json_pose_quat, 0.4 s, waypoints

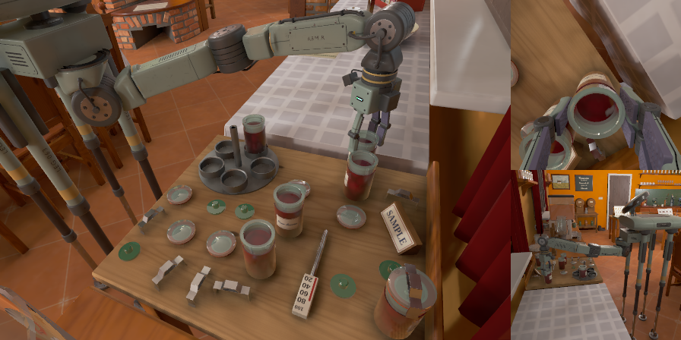R 874 137 96, 0 0 -100, 59 80 0, 57. Base. Camera 888 -457 504, -34 67 -66, 91 40 -7
{"arm": {"position": [0.874, 0.137, 0.096], "rotation": [0.001, -0.313, -0.950, -0.001], "gripper": 0.057}, "base": [0.000, 0.000, 0.000]}

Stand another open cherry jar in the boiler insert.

{"arm": {"position": [0.838, 0.125, 0.131], "rotation": [0.001, -0.305, -0.952, -0.001], "gripper": 0.052}}
